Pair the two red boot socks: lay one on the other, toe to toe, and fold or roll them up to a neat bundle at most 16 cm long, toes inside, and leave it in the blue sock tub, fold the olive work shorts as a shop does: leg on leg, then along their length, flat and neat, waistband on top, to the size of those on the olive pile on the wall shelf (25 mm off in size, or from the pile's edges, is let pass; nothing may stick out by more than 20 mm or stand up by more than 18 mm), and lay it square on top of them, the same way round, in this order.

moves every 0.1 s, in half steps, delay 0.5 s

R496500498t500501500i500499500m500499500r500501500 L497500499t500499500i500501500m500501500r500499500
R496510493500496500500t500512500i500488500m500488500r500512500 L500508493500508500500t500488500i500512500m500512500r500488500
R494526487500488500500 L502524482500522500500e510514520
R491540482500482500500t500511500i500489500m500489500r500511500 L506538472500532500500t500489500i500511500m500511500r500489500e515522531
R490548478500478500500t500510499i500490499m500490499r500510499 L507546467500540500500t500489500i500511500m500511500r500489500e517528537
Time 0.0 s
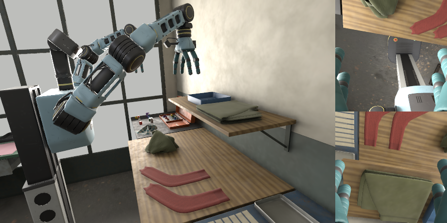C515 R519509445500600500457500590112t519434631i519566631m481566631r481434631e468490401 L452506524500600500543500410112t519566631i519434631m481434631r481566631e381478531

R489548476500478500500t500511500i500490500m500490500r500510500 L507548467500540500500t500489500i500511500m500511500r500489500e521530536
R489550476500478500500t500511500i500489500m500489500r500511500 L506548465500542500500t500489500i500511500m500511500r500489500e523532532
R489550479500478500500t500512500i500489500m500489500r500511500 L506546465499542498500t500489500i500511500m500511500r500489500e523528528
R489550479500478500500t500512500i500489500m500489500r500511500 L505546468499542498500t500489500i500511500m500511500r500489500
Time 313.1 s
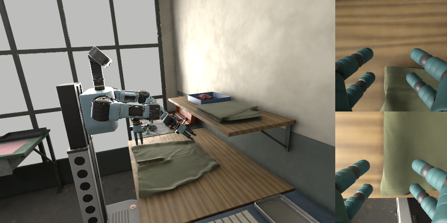C515 R436636559500600500527500404052t518466631i519534631m481534631r481466631e473564494 L536633564575565514518500402047t519532631i519469631m481469631r481531631e446560602

hold
hold
hold
R499500498 L499498498
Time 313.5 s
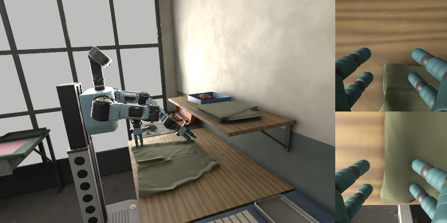C515 R436641559500600500527500404052t518466631i519534631m481534631r481466631e471567494 L537638564575565514518500402050t519533631i519467631m481467631r481532631e446563601

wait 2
R499502498 L499500498
L499502498
R499504498 L498504497
L498504497
R499504498 L498504497
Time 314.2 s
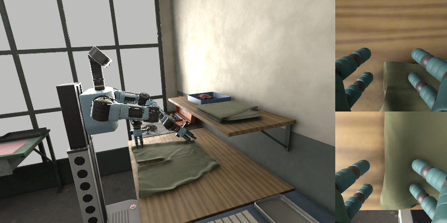C515 R436643559500600500527500404052t518466631i519534631m481534631r481466631e471568494 L536639564575565514518500402050t519533631i519467631m481467631r481532631e446564600

L499504498
L499504498
L499504498
Rm500501500 L499504498
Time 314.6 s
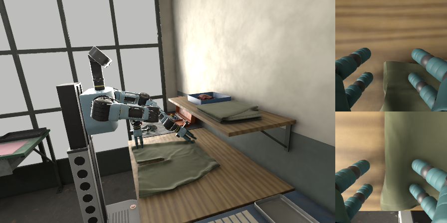C515 R436644559500600500527500404052t518466631i519534631m481534631r481466631e471568494 L537640564575565514518500402050t519533631i519467631m481467631r481532631e446565600

R499502498 Lr500501500
hold
hold
Ri500501500
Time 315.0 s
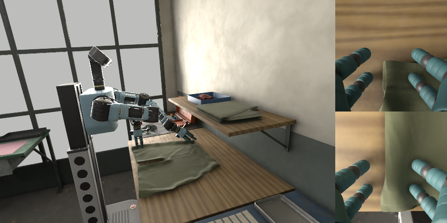C515 R436644559500600500527500404052t518466631i519534631m481534631r481466631e471568495 L536641564575565514518500402050t519533631i519467631m481467631r481532631e446565599

Lr500502500
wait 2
Rm500501500
R500502496t500505500i500495500m500495500r500505500 Lt500495500i500505500m500505500r500496500
L500502496r500495500
R500502493t500505500r500505500 L500500493i500505500m500505500
R500502493t500505500i500495500m500495500r500505500 L500500493t500495500i500505500m500505500r500495500
R502502492t500505500i500495500m500495500r500506500 L500500493t500495500i500505500m500505500r500495500
R502500492t500505500i500495500m500495500 L500502493i500506500m500505500r500495500
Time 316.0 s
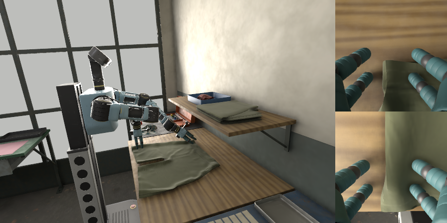C515 R436644559500600500527500404052t518466631i519534631m481534631r481466631e471568495 L537641564575565513518499402050t519533631i519467631m481467631r481532631e446566599

R502502492t500505500i500495500m500495500r500506500 L500500493t500495500i500506500m500505500
R502502492t500506500i500495500m500495500r500506500 L500500493t500496500i500506500m500505500r500495500
R502502492t500505500i500495500m500495500r500506500 L500500493t500496500i500506500m500505500
R502502492t500506500i500495500m500495500r500506500 L502500492t500496500i500506500m500505500r500496500
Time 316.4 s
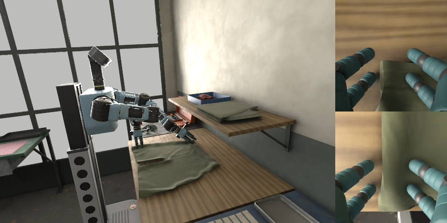C515 R436644558500600500527500404041t518472631i519530631m481529631r481472631e471568494 L537641563575565513518499402038t519527631i519473631m481473631r481528631e446566599

R502502492t500506500i500495500m500495500r500506500 Lt500496500i500506500m500506500r500496500
R502502492502500499500t500506500i500495500r500506500 L502500492t500496500i500506500m500506500r500496500
R502502492t500506500m500496500r500506500 L500500493t500496501i500506500m500506500r500496501
R502502492t500506499i500496500m500496500r500506499 L502500492t500496501i500506500m500506500r500496501
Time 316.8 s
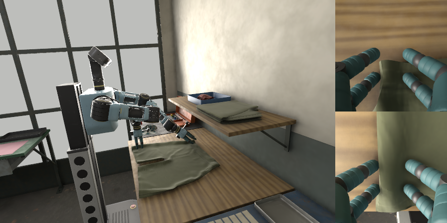C515 R436644557500600500527500404030t518479631i519525631m481525631r481478631e472568493 L537641562575565513518499402026t519521631i519479631m481478631r481524631e447566598

R501502490t500506499i500501500m500496500r500506499 L502500492t500495500i500506500m500506500r500496501
R501502490t500506499m500496500r500506499 L502502492502500499500t500494500i500506500m500506500r500495500
R501502490t500504500m500501500r500505500 L502502492t500494500i500506500m500507500r500495500
R502502492t500504500r500504500 Lt500494500i500506500m500507499r500495500
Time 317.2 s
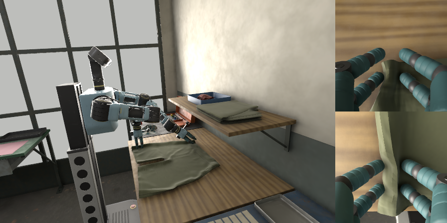C515 R437644556500600500527500404019t518485631i519520631m481520631r481484632e473568492 L537641561575565514518500402015t519517631i519486631m481483631r481520631e447566597

R502502492t500504500r500505500 L501502494t500494500i500506500m500507499r500495500
Rt500504501r500505500 Lt500494499i500506499m500507499r500495500
Rt500504501r500505500 Lt500493499i500505499m500507499r500494500
Rt500505500r500506500 Lt500493499m500503499
